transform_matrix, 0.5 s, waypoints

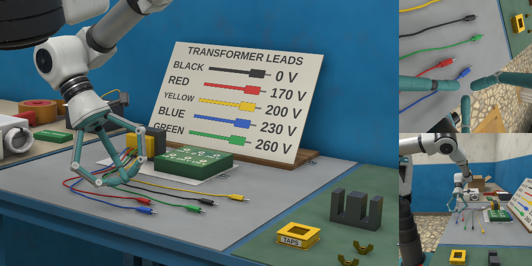R 413 -26 39, 2 -62 -78, -72 -55 42, 18, tips 0 -16 167, 13 8 167, -13 8 167. Camera -420 -819 432, 77 59 -24, 61 -79 2
matrix: 0.690 -0.724 0.024 0.413 -0.556 -0.550 -0.623 -0.026 0.464 0.417 -0.782 0.039; gripper: 0.018; thumb: 0.000 -0.016 0.167; index: 0.013 0.008 0.167; middle: -0.013 0.008 0.167

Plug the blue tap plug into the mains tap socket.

matrix: 0.711 -0.702 0.037 0.413 -0.532 -0.570 -0.626 -0.026 0.461 0.426 -0.779 0.023; gripper: 0.021; thumb: 0.000 -0.017 0.167; index: 0.014 0.008 0.168; middle: -0.014 0.009 0.168
